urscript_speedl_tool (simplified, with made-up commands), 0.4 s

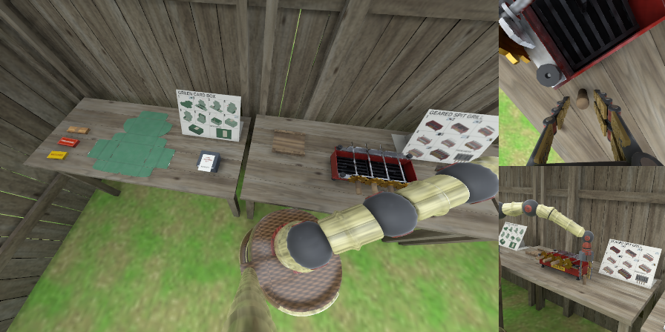R 939 859 298, 0 100 -1, 64 0 77, 52. Base. Camera 924, -1 88 47, 100 1 0

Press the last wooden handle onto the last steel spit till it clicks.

speedl(in_tool([0.003, 0.001, 0.001, 0.00, 0.00, 0.00]), a=5)
rq_move(232)
set_base([0.000, 0.000, 0.000])
